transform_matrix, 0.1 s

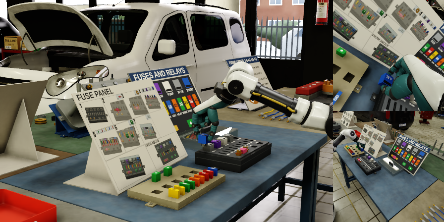R 583 -466 111, 0 0 -100, 88 -48 0, 11, tips 15 29 124, 15 66 125, 7 44 63, -10 42 57, -22 41 51. Base. Camera 590 918 457, 8 -98 -19, -100 -8 1
matrix: 0.481 0.877 0.004 0.583 0.877 -0.481 -0.002 -0.466 0.000 0.004 -1.000 0.111; gripper: 0.011; thumb: 0.015 0.029 0.124; index: 0.015 0.066 0.125; middle: 0.007 0.044 0.063; ring: -0.010 0.042 0.057; little: -0.022 0.041 0.051
base: 0.000 0.000 0.000

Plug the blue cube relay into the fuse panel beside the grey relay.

matrix: 0.482 0.876 0.004 0.561 0.876 -0.482 0.000 -0.516 0.002 0.004 -1.000 0.111; gripper: 0.000; thumb: 0.017 0.050 0.117; index: 0.019 0.045 0.118; middle: 0.007 0.045 0.062; ring: -0.010 0.042 0.056; little: -0.022 0.042 0.050
